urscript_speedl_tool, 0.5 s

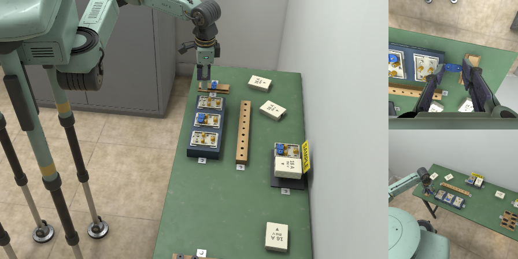R 37 913 1178, 0 100 1, -5 -1 100, 39. Base. Camera 993, 0 70 72, 100 -1 0

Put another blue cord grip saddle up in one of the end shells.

speedl(in_tool([0.006, -0.121, -0.003, 0.01, -0.01, 0.07]), a=5)
rq_move(179)
set_base([0.000, 0.000, 0.000])
